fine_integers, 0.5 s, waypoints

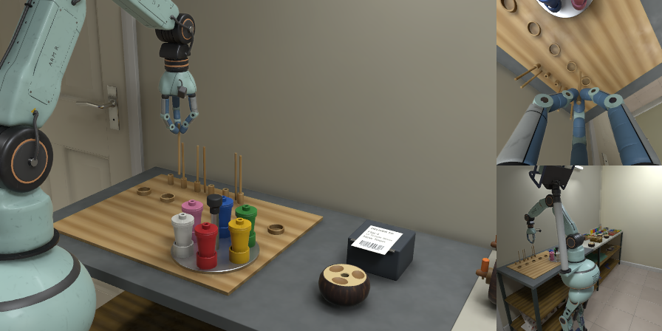R 511 34 242, 1 1 -100, -30 95 1, 2, tips 0 -10 147, 8 5 146, -7 4 147. Base. Camera -617 -914 683, 79 51 -35, 55 -84 1
51055,3404,24198,-4698,30940,142,240,0,-997,14683,846,472,14637,-687,397,14662,0,0,0

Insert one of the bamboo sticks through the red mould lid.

43319,-5585,26573,-4185,31076,18,0,0,-498,14383,298,172,14321,-187,97,14362,6,-1,0
